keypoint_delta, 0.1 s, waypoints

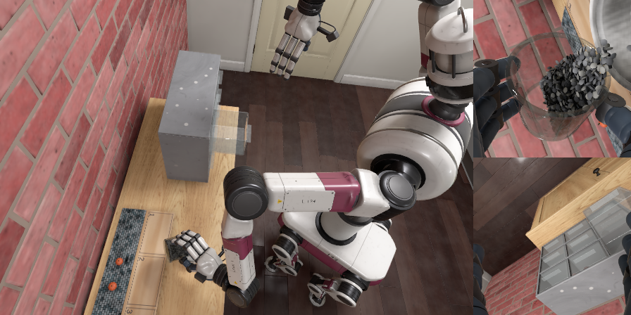R 215 539 702, 0 100 0, -59 0 -81, 126, tips 0 -75 145, 23 74 147, 0 74 147, -23 74 147. L -86 935 265, -81 23 53, -4 90 -44, 64, tips 0 43 145, 23 -36 146, 0 -38 147, -23 -38 147. Camera 1040, 8 84 54, 100 -9 0

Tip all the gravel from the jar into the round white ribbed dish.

R500500500 L504499504494483500505517501t500464490i500519496m500522496r500522496
